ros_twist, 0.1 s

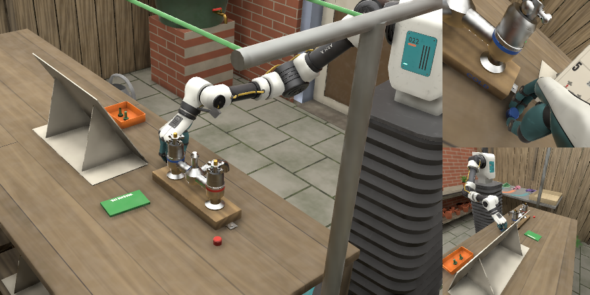R 502 -503 18, 0 0 -100, 100 -9 0, 13, tips 16 33 123, 23 62 125, 6 60 124, -10 40 63, -21 40 56. Base. Camera 1464 645 949, -61 -60 -51, -71 70 2

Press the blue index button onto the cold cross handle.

twist: {linear: {x: 0.020, y: 0.015, z: 0.145}, angular: {x: 0.00, y: 0.00, z: 0.00}}
gripper: {position: 0.000}
thumb: {thumb_x: 0.000, thumb_y: 0.000, thumb_z: 0.000}
index: {index_x: 0.000, index_y: 0.000, index_z: 0.000}
middle: {middle_x: 0.000, middle_y: 0.000, middle_z: 0.000}
ring: {ring_x: 0.000, ring_y: 0.000, ring_z: 0.000}
little: {little_x: 0.000, little_y: 0.000, little_z: 0.000}
cmd_vel: {linear: {x: 0.000, y: 0.000}, angular: {z: 0.00}}
